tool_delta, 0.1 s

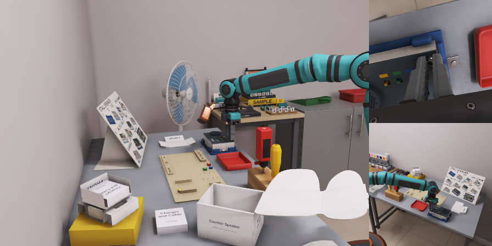R 199 443 1388, 0 100 0, 20 -1 -98, 8. Camera 515, -1 26 97, 100 4 0

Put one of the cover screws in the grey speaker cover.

R501500506501500500492
